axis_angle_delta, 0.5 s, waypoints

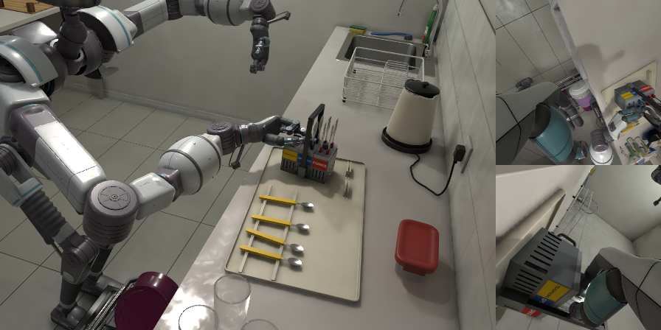R 834 134 1031, 99 -10 7, 9 98 17, 5, tips 22 40 153, 24 76 155, 9 55 81. L 588 413 1139, 16 -99 0, -1 0 100, 29, tips 22 -34 153, 30 -82 155, 6 -83 154. Base. Camera 1009 -1040 1699, -23 80 -56, 94 32 7

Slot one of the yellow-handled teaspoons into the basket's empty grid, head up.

right position: -2.4 -0.8 0.5; rotation: 0.13 0.99 0.11 13.9; gripper: 0.5; thumb: 0.0 0.1 0.0; index: 0.0 -0.3 -0.1; middle: 0.0 -0.1 1.1
left position: -0.1 -0.1 0.0; gripper: 2.9; thumb: 0.0 0.0 0.0; index: 0.0 0.1 0.0; middle: 0.0 0.0 0.0
base: 0.0 0.0 0.0
